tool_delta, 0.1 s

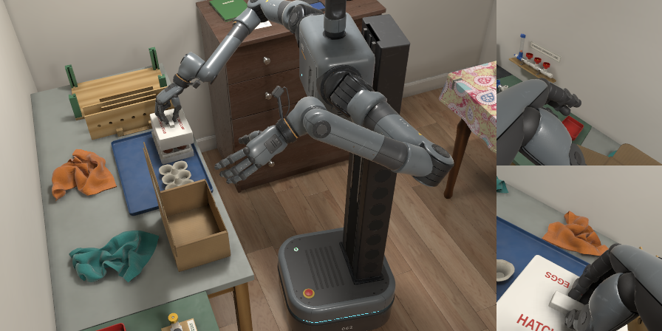R -374 1324 1690, -3 98 -22, -96 -9 -27, 13, tips 16 30 124, 24 58 125, 6 60 124, -14 43 57. L -98 970 1083, -75 57 34, 42 1 91, 96, tips 17 13 122, 29 -106 123, 6 -107 125, -18 -107 121. Base. Camera 1456, -4 68 73, 100 6 0

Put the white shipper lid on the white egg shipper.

R497499508498502501488t504522493i499486494m500492496r500500499 L500500500 B500500500
